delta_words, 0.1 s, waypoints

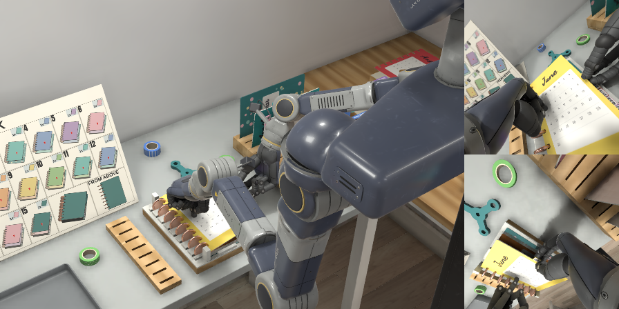R 45 1181 1352, -73 39 -56, 35 92 18, 3, tips 14 39 124, 25 57 126, 6 57 126, -10 43 56, -22 42 51. L -54 1191 1281, 0 100 1, 59 1 -81, 0, tips 21 -44 80, 18 -45 124, 6 -44 75, -10 -40 66, -22 -38 60. Base. Camera 2049, 2 62 78, 100 -3 0

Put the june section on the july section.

R right 42 up 84 away 25 tipaway 15 ccw 23 tipright 6 open 1t501499501i499498499m500500500r500499504l500498504 L down 2 near 2 tipnear 1t500500500i499496501m500500500r500500500l500499500 B500501500
